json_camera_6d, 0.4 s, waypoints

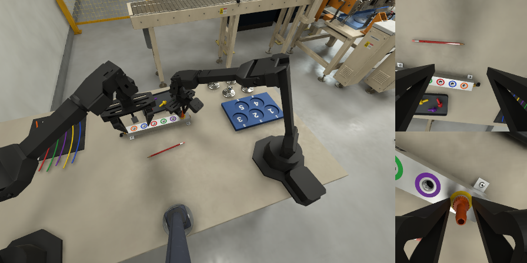R -74 -82 801, 0 57 82, 64 -63 44, 27. L -201 -18 556, -4 58 81, -89 35 -29, 66. Camera 657, 0 -57 -82
{"right": {"position": [-0.074, -0.082, 0.801], "rotation": [-0.766, -0.528, 0.366, 0.642, -0.630, 0.437], "gripper": 0.027}, "left": {"position": [-0.201, -0.018, 0.556], "rotation": [0.452, 0.737, -0.503, -0.891, 0.349, -0.288], "gripper": 0.066}}

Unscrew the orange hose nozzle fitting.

{"right": {"position": [-0.074, -0.082, 0.801], "rotation": [-0.745, -0.548, 0.380, 0.667, -0.612, 0.424], "gripper": 0.034}, "left": {"position": [-0.201, -0.018, 0.556], "rotation": [0.451, 0.738, -0.502, -0.892, 0.348, -0.289], "gripper": 0.066}}
